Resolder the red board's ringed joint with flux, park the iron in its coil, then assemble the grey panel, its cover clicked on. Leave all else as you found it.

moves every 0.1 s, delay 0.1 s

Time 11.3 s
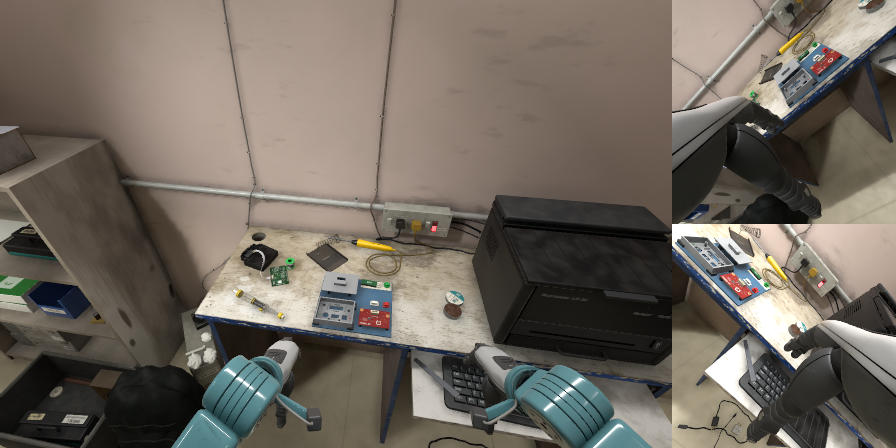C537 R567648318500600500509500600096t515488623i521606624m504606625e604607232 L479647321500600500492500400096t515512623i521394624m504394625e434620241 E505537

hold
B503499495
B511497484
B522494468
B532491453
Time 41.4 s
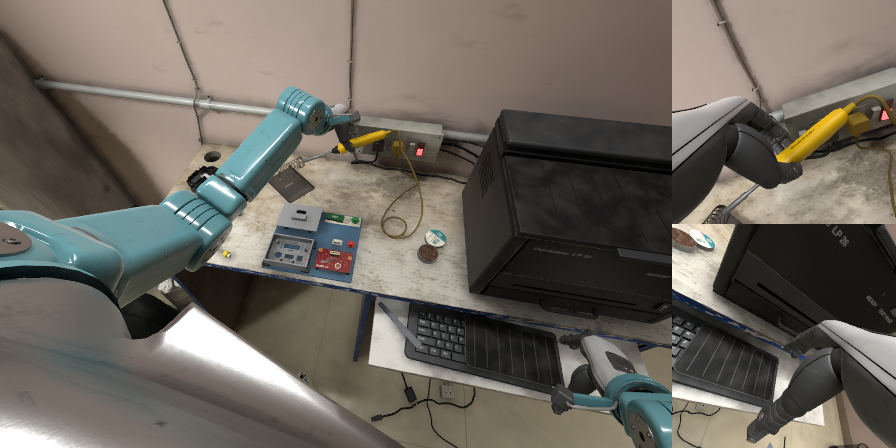C554 R592640276500600500552500586096t515488623i521606624m504606625e578605183 L503622400543590506497508400019t514472624i520439625m504437625e441593313 E531553

L478511502
L478511502
L478512502
L479511502
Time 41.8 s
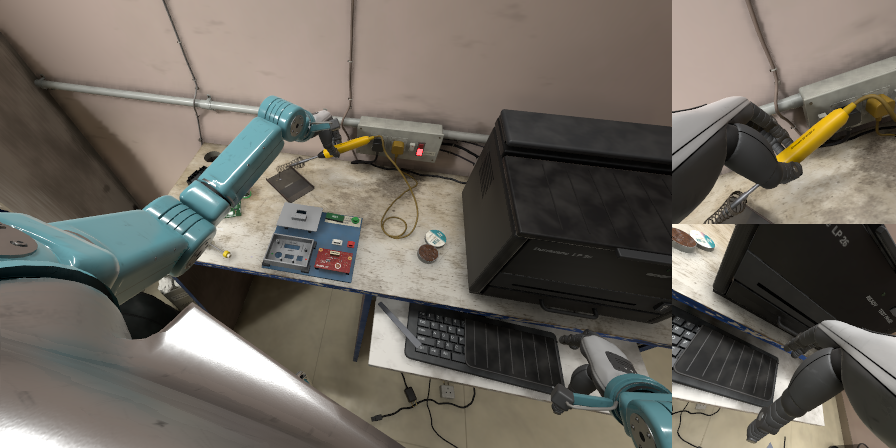C554 R592640276500600500552500586096t515488623i521606624m504606625e578605183 L494627401543590506497508400019t514472624i520439625m504437625e435593311 E531553

L479511502t501483495i500510497m501505498
L479509502
L481509502
L484508502
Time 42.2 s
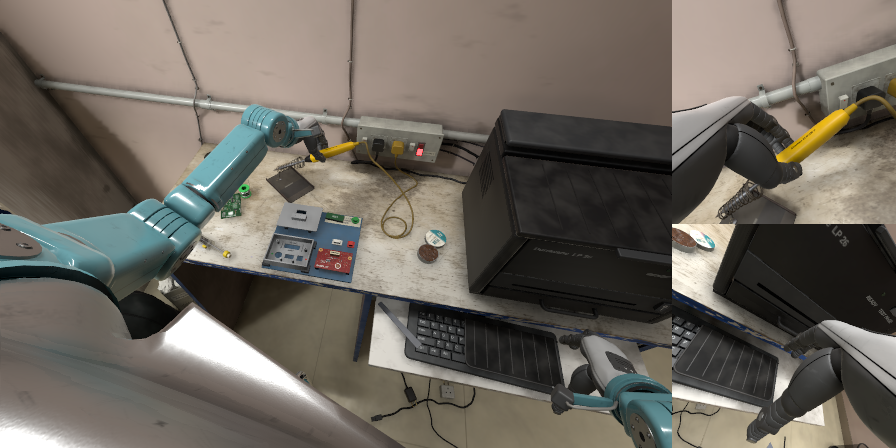C554 R592640276500600500552500586096t515488623i521606624m504606625e578605183 L486630402543590506497508400019t514472624i521439625m505437625e431594310 E531553

L488506501
L492504501
hold
L499500500
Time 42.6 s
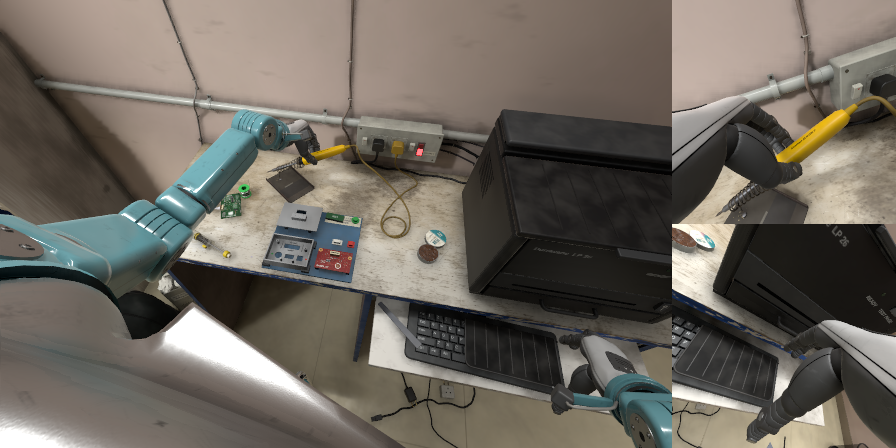C554 R592640276500600500552500586096t515488623i521606624m504606625e578605183 L482633402543590506497508400019t514472624i521439625m505437625e428593309 E531553

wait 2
L500500500t502487496i500508497m500504498
Lt501496499i500503499m500502499
Lt500501500i500499500m500499500
Lt500501500i500498500
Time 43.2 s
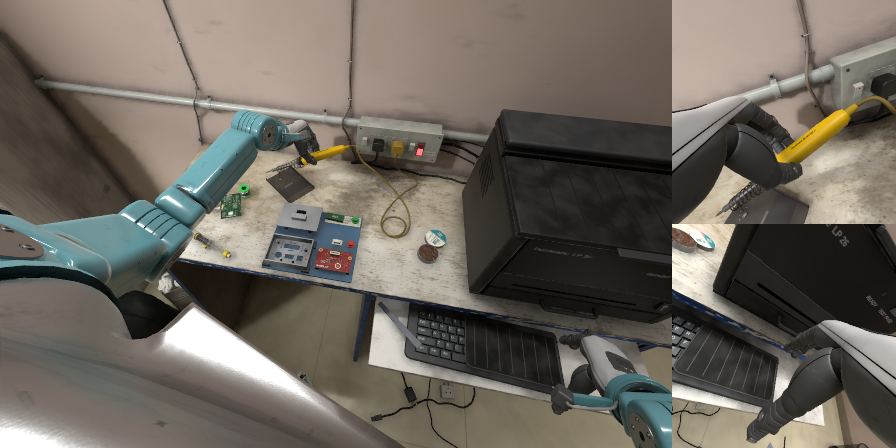C554 R592640276500600500552500586096t515488623i521606624m504606625e578605183 L481633402543590506497508400020t514473624i521439625m505437625e428593309 E531553

Lt500501500i500498500m500498500
Lt500502500i500498500m500497500
Lt500505500i500493500m500494500
Lt501506500i500491500m500493500
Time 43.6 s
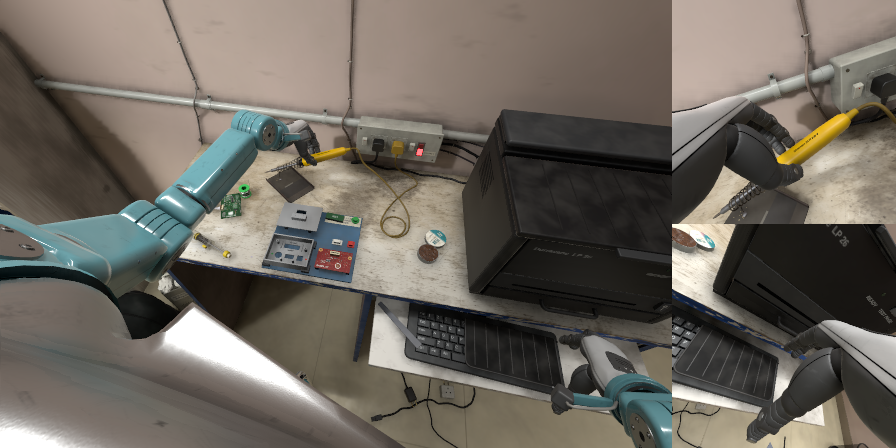C554 R592640276500600500552500586096t515488623i521606624m504606625e578605183 L482633402543590506497508400025t514475624i521436625m505434625e428593309 E531553

Li500493500
Lt501501500
hold
hold
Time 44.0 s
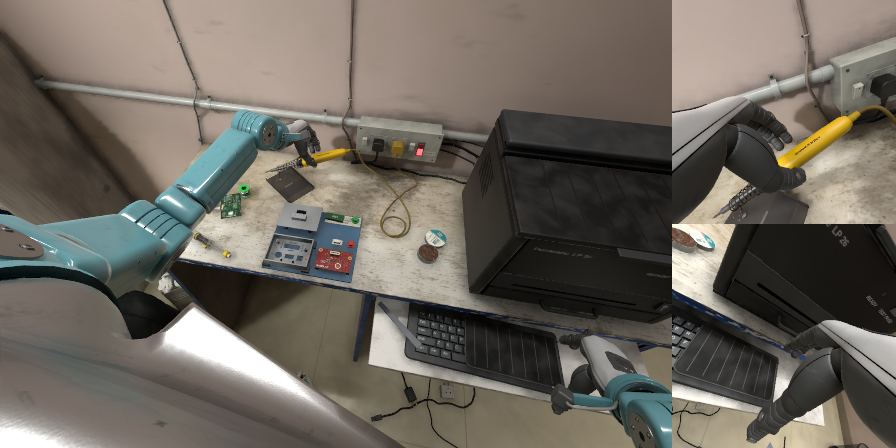C554 R592640276500600500552500586096t515488623i521606624m504606625e578605183 L482633402543590506497508400036t515479624i521428625m505428625e428593309 E531553

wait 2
L499498500t500502500i500497500m500497500
L496492499t500504500i500496500m500495500
L492484499500500501500i500496500e488494502
L486478500500501504500
L480476501499502508500
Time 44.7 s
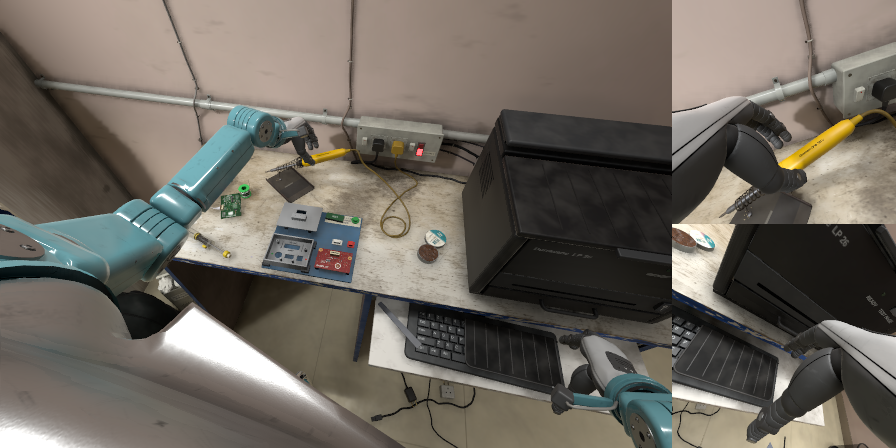C554 R592640275500600500552500586096t515488623i521606624m504606625e578605183 L479628402542591506497508400044t515482624i521424626m504423625e424591310 E531553

L480479501499502510500
L483484501499502509500
L490492501499501506500
hold
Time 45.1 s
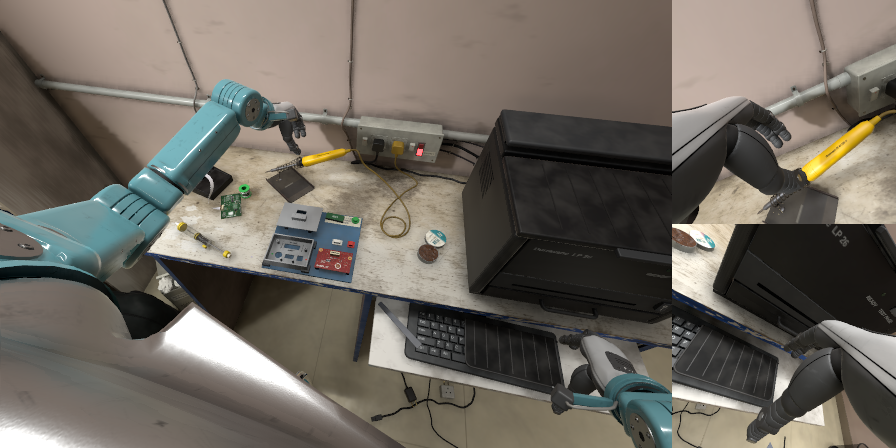C554 R592640276500600500552500586096t515488623i521606624m504606625e578605183 L471621402530595504494506400045t515483624i521423626m504423625e420587313 E531553

hold
hold
Lt500501500i499499500m500501500
Lt500507501i498491501m500509497
Lt500517501i496481501m500525480
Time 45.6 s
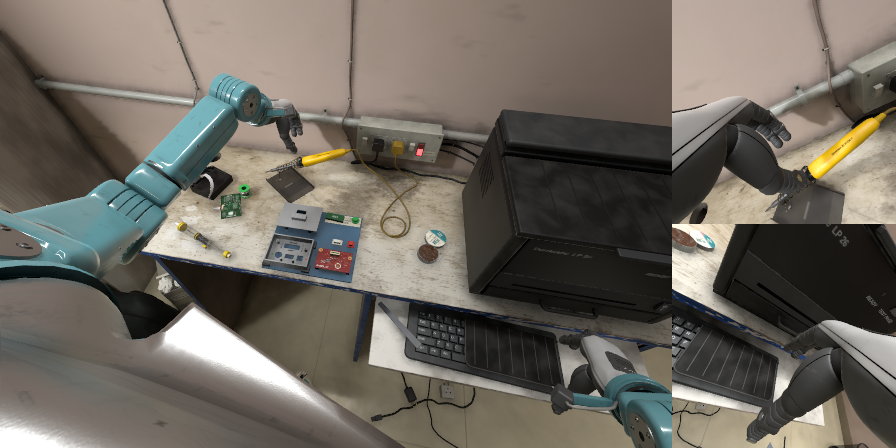C554 R592640276500600500552500586096t515488623i521606624m504606625e578605183 L471620402529596504494506400047t515484624i520421626m504425625e420587313 E531553

Lt500525500i495476499m501531460
Lt501522498i496481497m502521460
Lt501514498m501508472
hold
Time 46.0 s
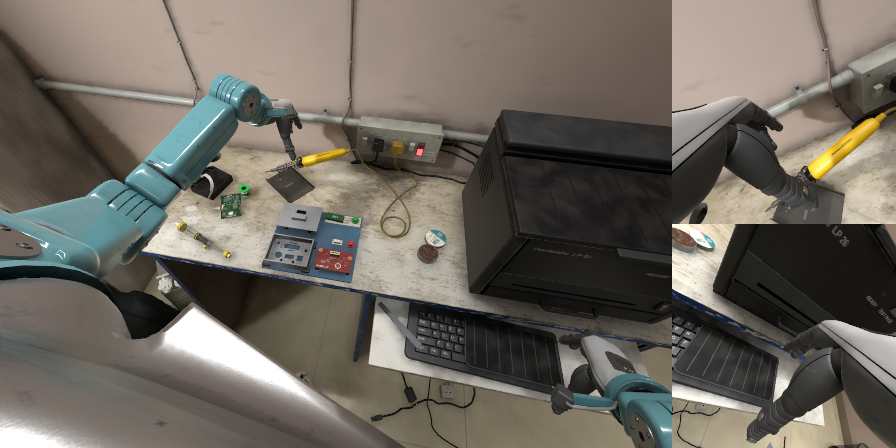C554 R592640276500600500552500586096t515488623i521606624m504606625e578605183 L471620402529596504494506400070t515510624i516396624m506456581e420587313 E531553

Lm500501494
hold
L501501497t500491501i500505501
L504502492500500501500t500485501i500511501m500500499
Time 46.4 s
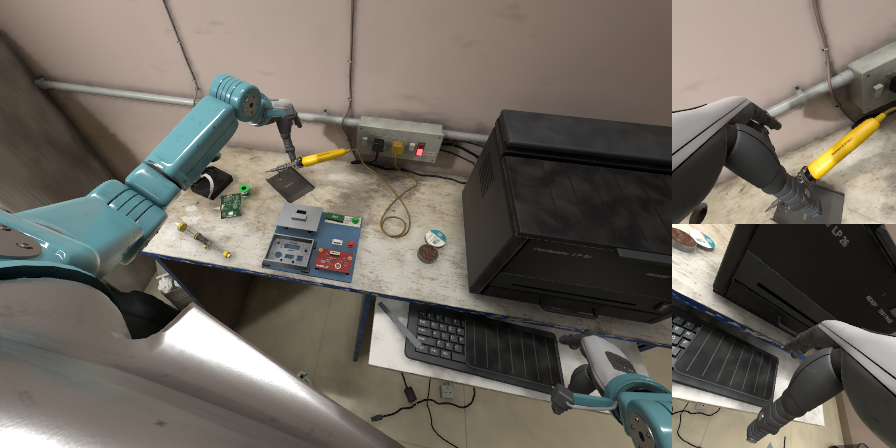C554 R592640276500600500552500586096t515488623i521606624m504606625e578605183 L471620402529596504494506400071t516512623i515395624m506457575e420587313 E531553

L508504483500501503500t500485501i500512501
L513508471499501505500t500488500i500513500
L516511463499501506500t499488500i499513500
L518513458499501507500t499487500i499513500
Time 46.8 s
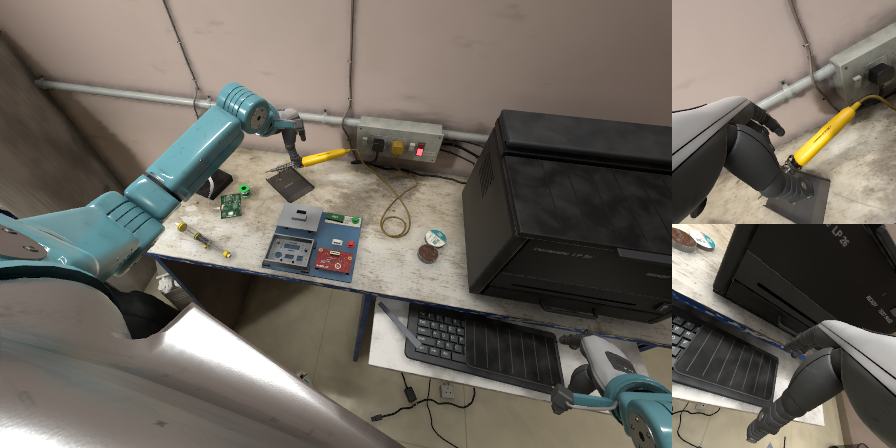C554 R592640276500600500552500586096t515488623i521606624m504606625e578605183 L475624391523597503492505400043t516492625i515413625m506457575e419591308 E531553

L519515457499502507500t500488500i500513500
L519517457499502507500t500490500i500512500
L519518457499501507500t500491500i500512500
L519519458499501507500t500492500i500512500
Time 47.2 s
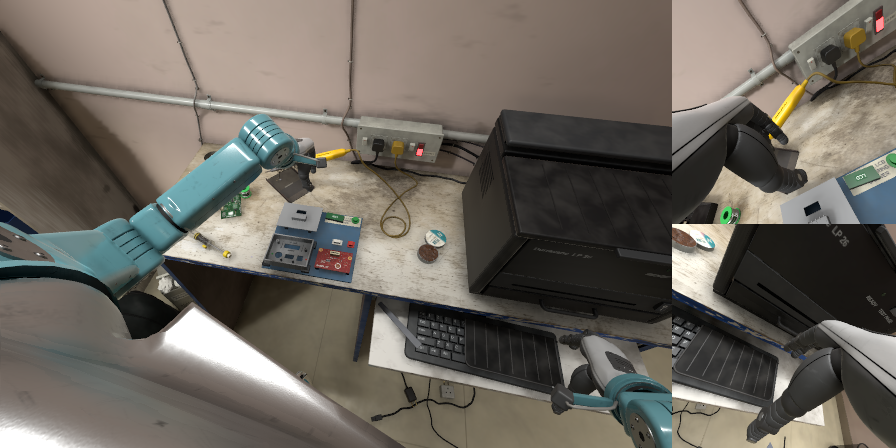C554 R592640276500600500552500586096t515488623i521606624m504606625e578605183 L483630373513599502490503401022t515479625i515428625m506457574e419597301 E531553

L519520458499502506500t500490500i500505500
L518522458499502506500t500496500i500505500
L516522462499501506500t500495500i500503500
L515522468499501506500t500498499i500505499
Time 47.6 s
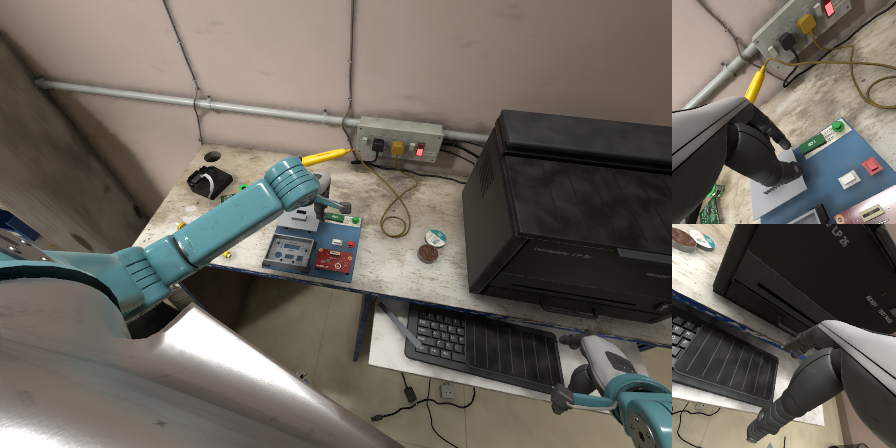C554 R592640276500600500552500586096t515488623i521606624m504606625e578605183 L490639356504600501488501401010t515471625i515436626m506457574e423603293 E531553

L511519476499501504500t500498500i500502500
L506514487t500499500
L501508495500500501500
L500504498
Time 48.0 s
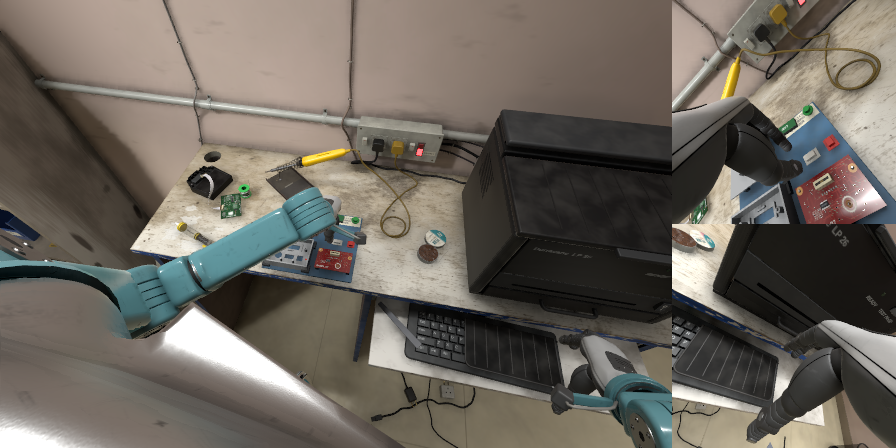C554 R596638274500600500552500585096t515488623i521606624m504606625e582603181 L498643349501600500486500401008t515469625i515437626m506457574e429603290 E531553

hold
hold
hold
L503503501500501500500
L506506500500503500500
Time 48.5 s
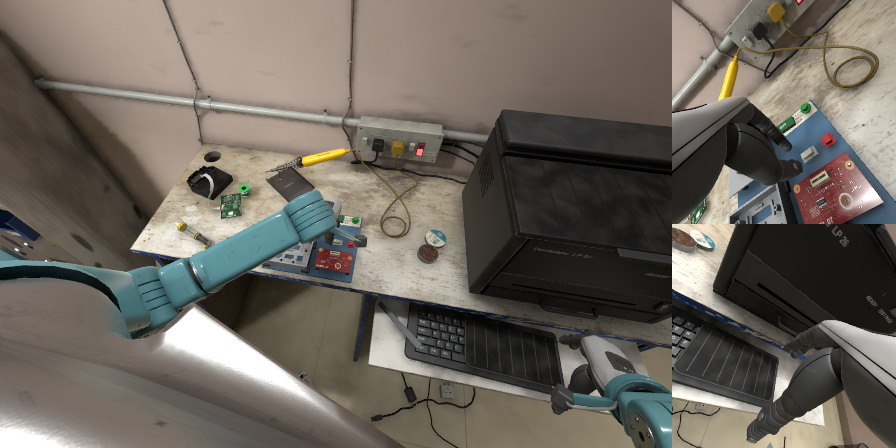C554 R592640276500600500552500586096t515488623i521606624m504606625e578605183 L493646349500600500487500401007t515469625i515437626m506457574e426605289 E531553

L508509500500504500500
L508511500500504500500t500497500i501504500
L505511500t500495500i501506500
L502508499t500495500i501506500
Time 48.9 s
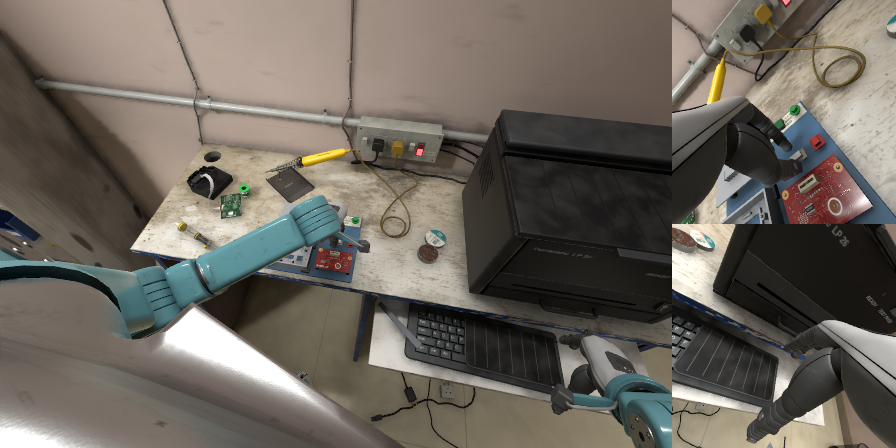C554 R592640276500600500552500586096t515488623i521606624m504606625e578605183 L496650349500600500482500402004t515467625i516440626m506457574e427606289 E531553

L500504499t500495500i501506500
Lt500499499i500502499
Lt501495498i501506497m500500499
Lt501494498i501507497m500500497
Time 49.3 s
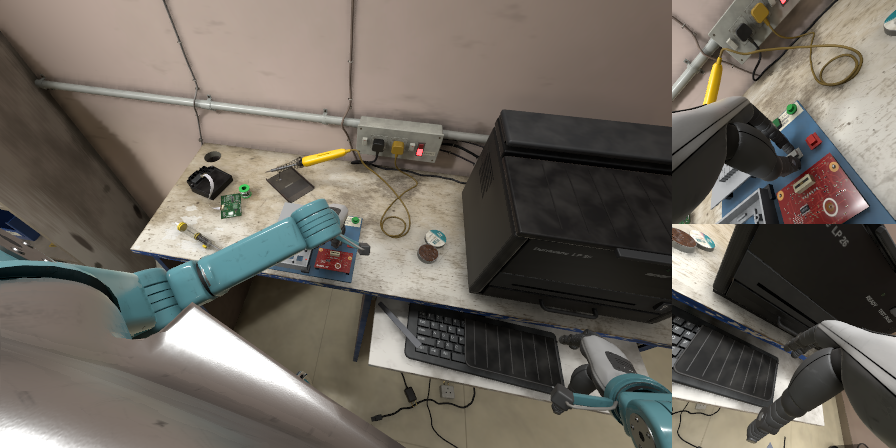C554 R596638274500600500552500585096t515488623i521606624m504606625e582603181 L501649349500600500481500402000t515465625i516443626m506457574e432604289 E531553

Lt501493498
L500501500m500500497
L500498500t501493498m500500497e498498504
L500494500t501492498i501506498m500500497
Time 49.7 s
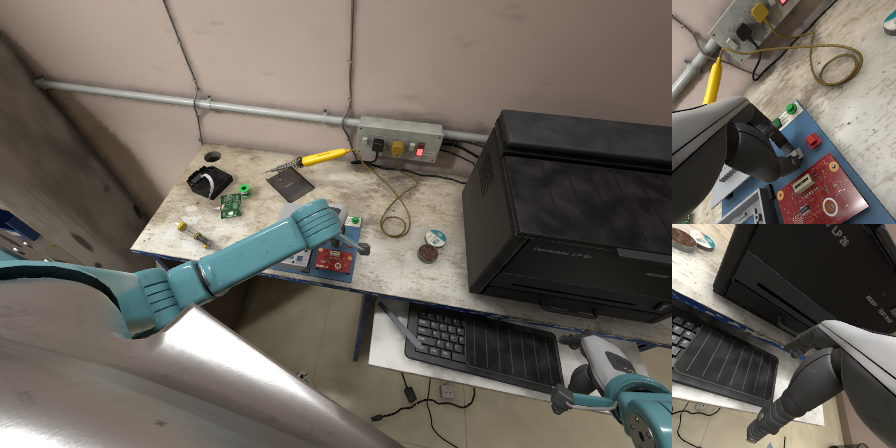C554 R596638274500600500552500585096t515488623i521606624m504606625e582603181 L501649348500600500481500402000t515464624i517445625m506456571e431603289 E531553

L499487501t501491497i501507497m500500497
L498482500t501490497i501509497m500500497
L493481498
L485484495500499500500m500500497
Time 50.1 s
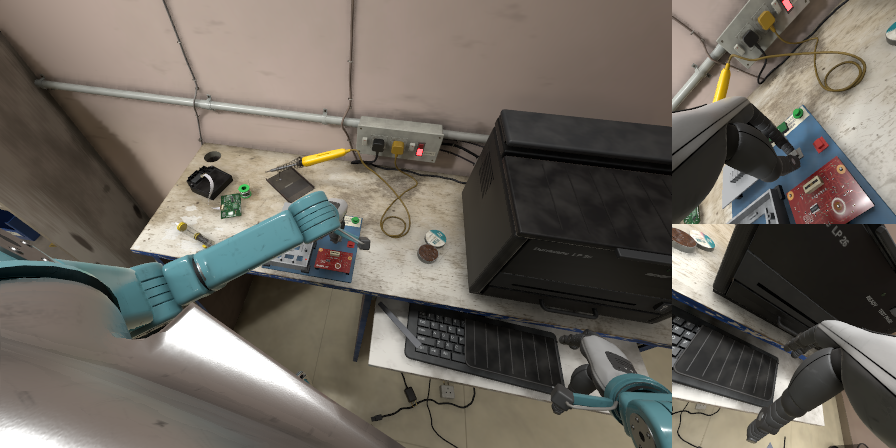C554 R592640276500600500552500586096t515488623i521606624m504606625e578605183 L495644349500600500482500402000t515463624i516445625m506456567e425604291 E531553

L473489491500498500500
L463494487500497500500m500500497
L458498485501497500500
L458502486501497500500
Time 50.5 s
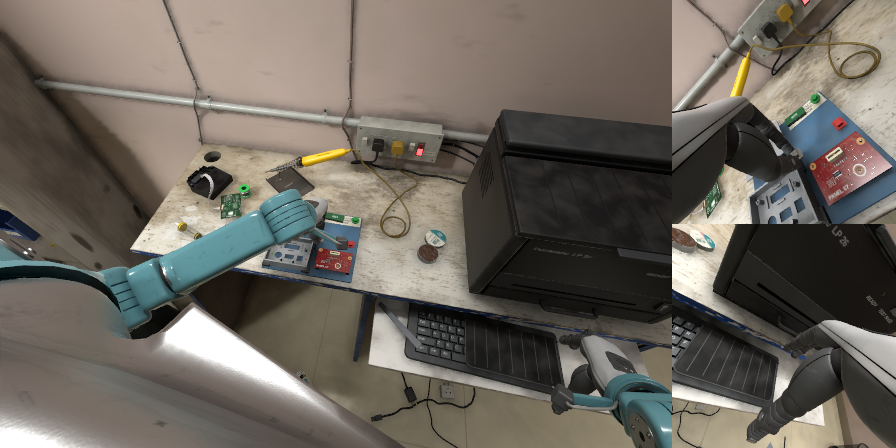C554 R592640276500600500552500586096t515488623i521606624m504606625e578605183 L481641344500600501485501401000t515463624i516445625m506456564e412601285 E531553

L463506488501497500500m500499499
L471509490
L483512494500499500500e485492492
L493514497
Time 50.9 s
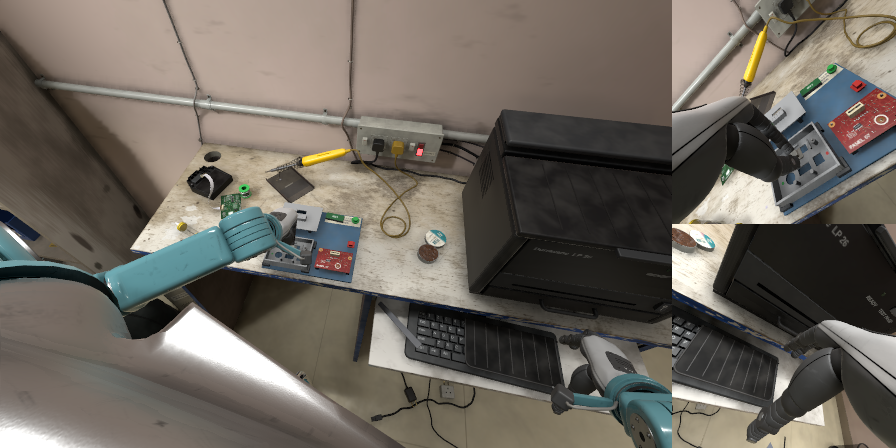C554 R596638274500600500552500585096t515488623i521606624m504606625e582603181 L474643339501600502487502401000t515463624i516445625m506455563e405594279 E531553

L498512499
L499508500500499501500
L500504500
L501502500500500500500
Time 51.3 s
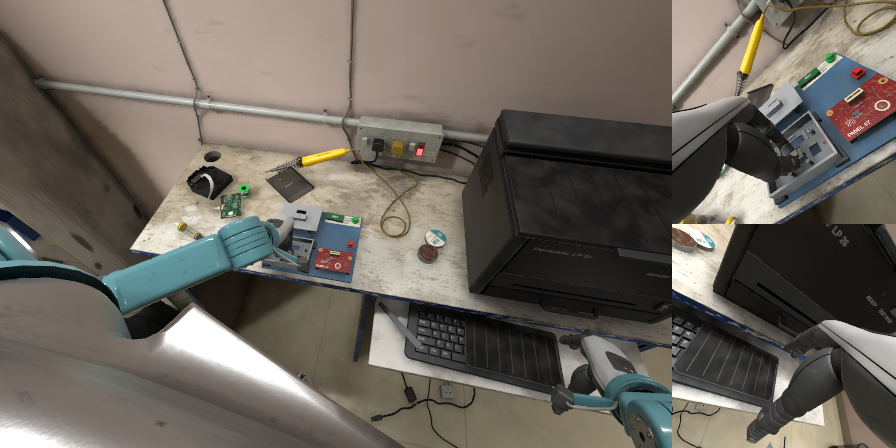C554 R592640276500600500552500586096t515488623i521606624m504606625e578605183 L468648339500600502489502401000t515463624i516445625m506455563e401597278 E531553

hold
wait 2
L500501500
L500503499
L500504499
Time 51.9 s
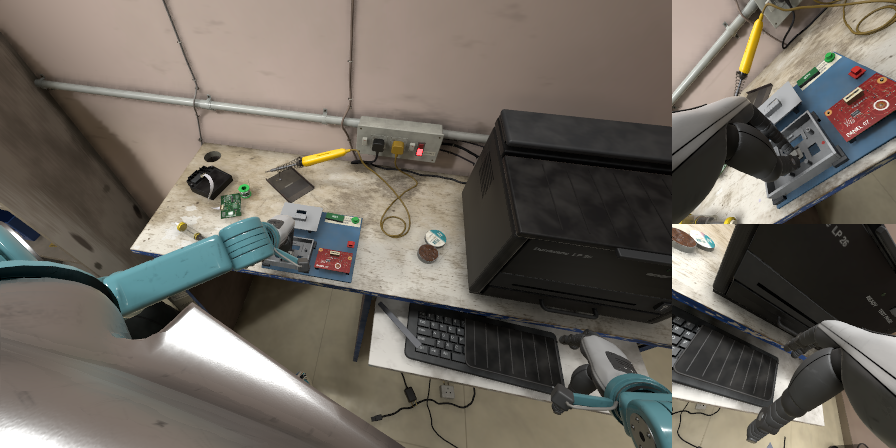C554 R592640276500600500552500586096t515488623i521606624m504606625e578605183 L469648340500600502489502401000t515463624i516445625m506455563e401597278 E531553

L500504499
L500503500
hold
hold
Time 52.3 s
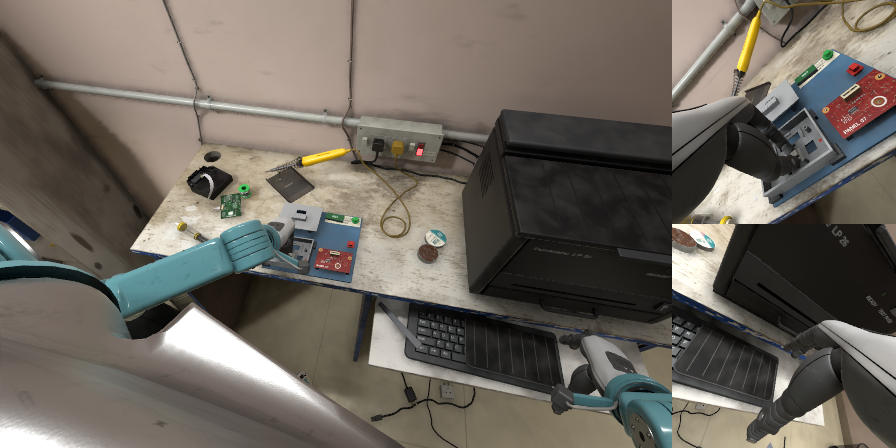C554 R592640276500600500552500586096t515488623i521606624m504606625e578605183 L469650339500600502489502401000t515463624i516445625m506455563e402597277 E531553

hold
Lt501495499i501504499
Lt499500500i500501500
Lt500501500i500499500
Lt500502500i500498500
Lt501502500i500497500
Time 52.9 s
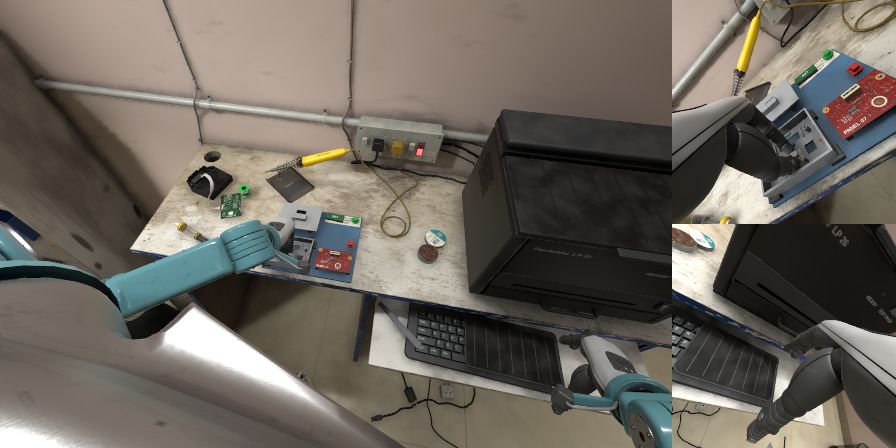C554 R592640276500600500552500586096t515488623i521606624m504606625e578605183 L469650339500600502489502401000t515465624i516444625m506455563e402597277 E531553

Lt500502500
Li499497500
Lt500502500
L500498500i499497500
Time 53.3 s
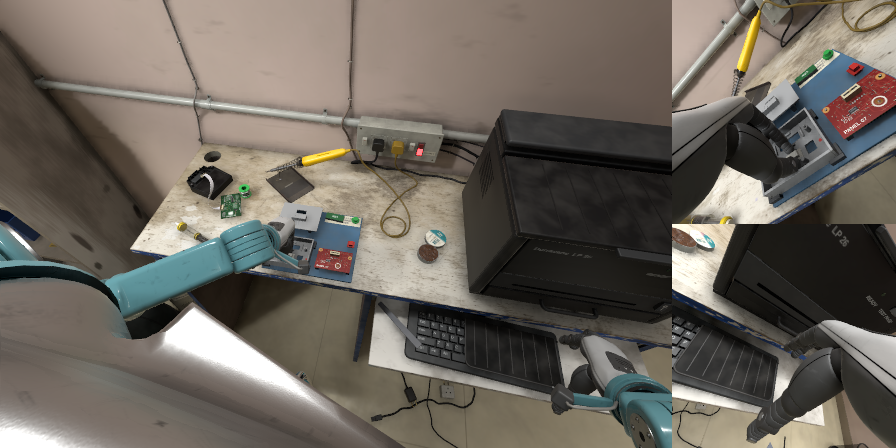C554 R592640276500600500552500586096t515488623i521606624m504606625e578605183 L469650339500600502489502401002t515466624i516443625m506455563e402597277 E531553

L500494500
L501488500500501500500t500505500i498493501m500500502
L503484501500504500500t500503500i499496500m500499504
L506485502500508500500m500500505
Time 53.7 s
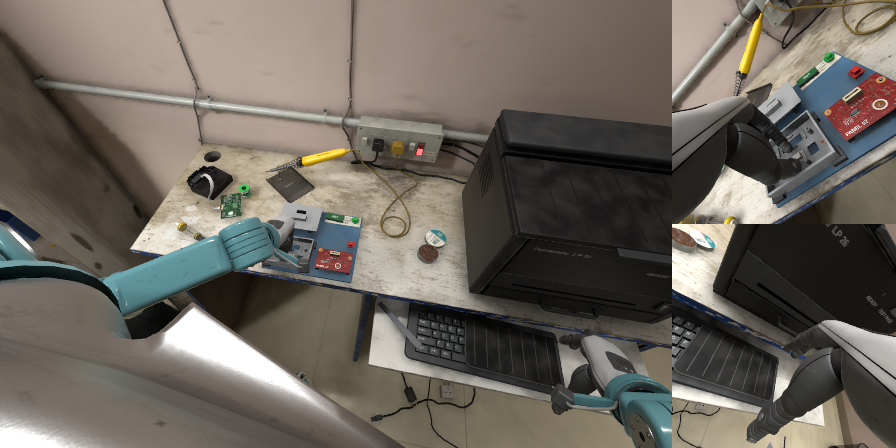C554 R592640276500600500552500586096t515488623i521606624m504606625e578605183 L469647339500600502488502401006t515468624i516440625m506455563e401597278 E531553

L510490504500512500500m500503506
L513494504500516500500m500503505
L514496504500518500500m500500505
L515497505500519500500
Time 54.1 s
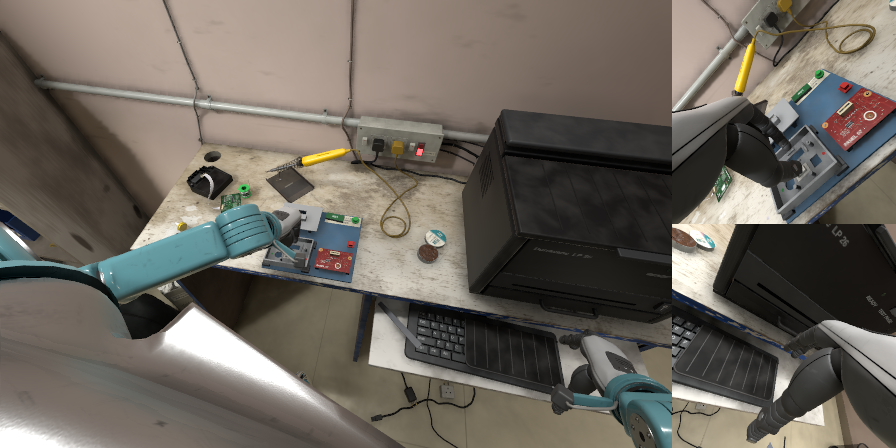C554 R592640276500600500552500586096t515488623i521606624m504606625e578605183 L473643341500600502472502404008t515470624i515437625m506458570e399594283 E531553

L515498505499519500500m500500502
L514499505499519500500m500500502
L514499505500519500500
L515499504500519500500
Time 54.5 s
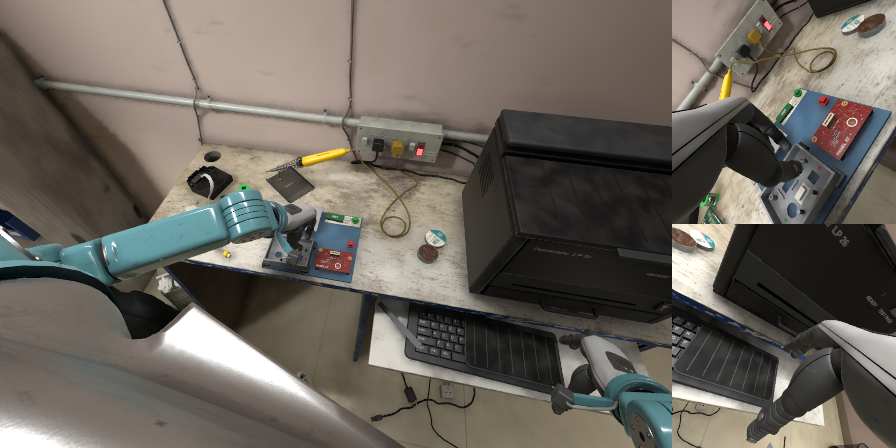C554 R592640276500600500552500586096t515488623i521606624m504606625e578605183 L479642343500600501447501415008t515470624i515437625m506457574e399590291 E531553

L515500505500519500500
L515500505500519499500
L515500505500519499500
L515500505499519500500
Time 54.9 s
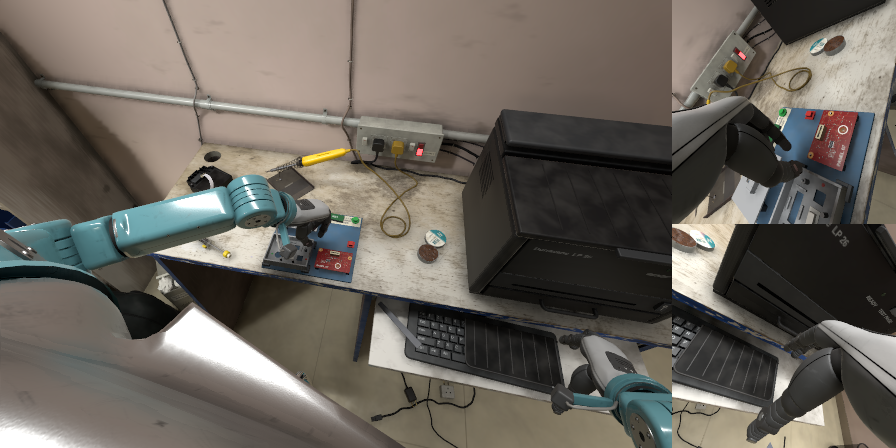C554 R592640276500600500552500586096t515488623i521606624m504606625e578605183 L485642345500600501426501433008t515470624i515437625m506457574e400586298 E531553

L514500505499519500500
L514499505500519500500
L514500504500518500500
L515500505500518500500
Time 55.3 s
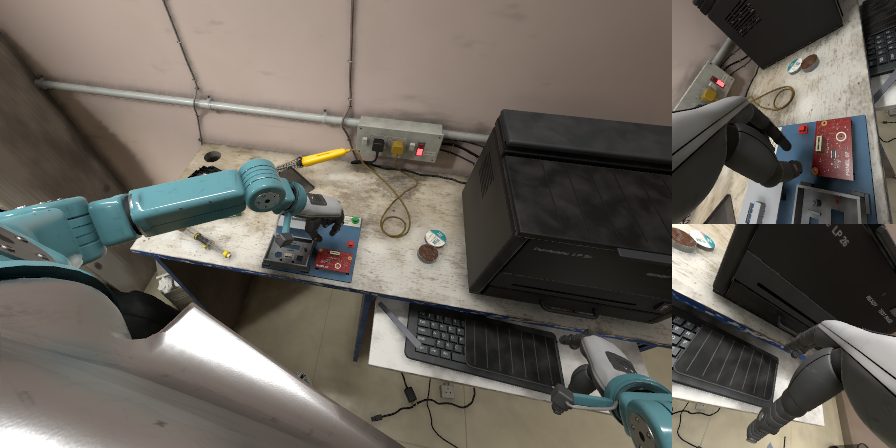C554 R592640276500600500552500586096t515488623i521606624m504606625e578605183 L491642347500600500410500456008t515470624i515437625m506457574e404583306 E531553

L515501505500519500500
L515501505500519500500
L515502505500519500500
L515502504500519500500
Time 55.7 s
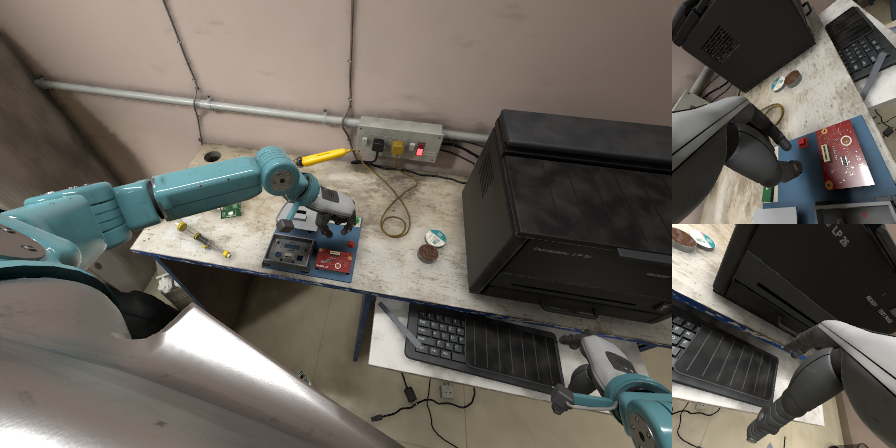C554 R592640276500600500552500586096t515488623i521606624m504606625e578605183 L497642349500600500402500482008t515470624i515437625m506457574e412583311 E531553

L515502504500519500500
L513503505500517500500
L511505504500515500500
L508506502500511500500
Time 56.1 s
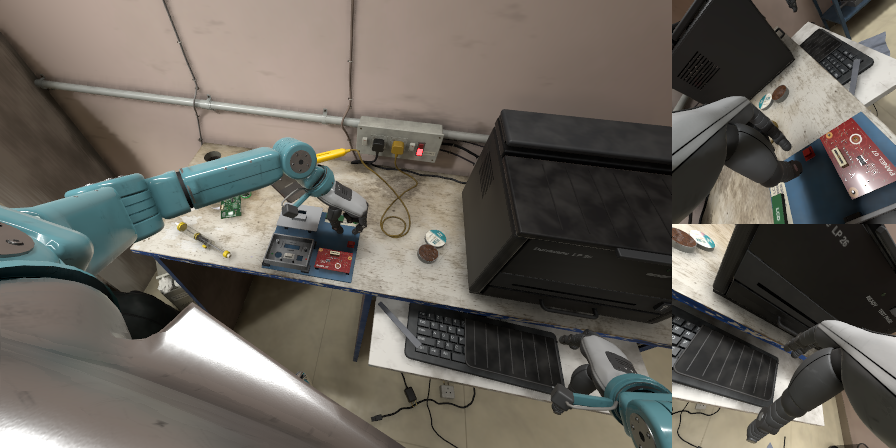C554 R592640276500600500552500586096t515488623i521606624m504606625e578605183 L503643351500600500400500508008t515470624i515437625m506457574e421584316 E531553

L505507501500506500500
L502505501
L500502501
L500500500501500500500
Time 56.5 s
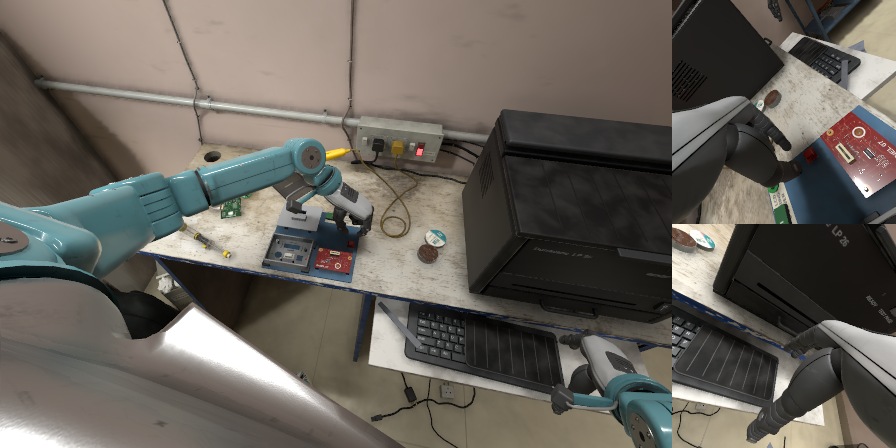C554 R592640276500600500552500586096t515488623i521606624m504606625e578605183 L506646351500600499402500519008t515470624i515437625m506457574e427585317 E531553

hold
hold
L499503497
L499506494
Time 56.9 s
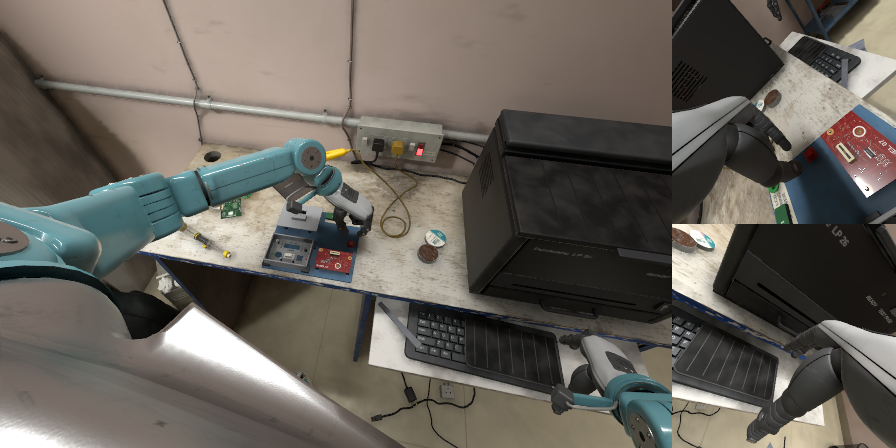C554 R592640276500600500552500586096t515488623i521606624m504606625e578605183 L506646351500600500402500519008t515470624i515437625m506457574e427585317 E531553

L498510491500501500500
L498511491t500498500
L499510494t500496500i500503500
L500508498
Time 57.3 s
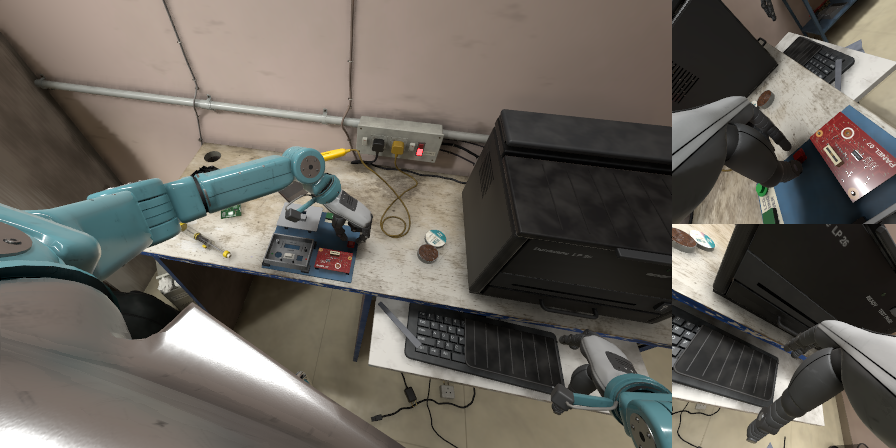C554 R592640276500600500552500586096t515488623i521606624m504606625e578605183 L505649348500600500402500520008t515470624i515437625m506457574e425586315 E531553

L500505500t500496500
L500502500t500497500i500503500
Lt500499500i500501500
Lt501496498i501505498m500500498
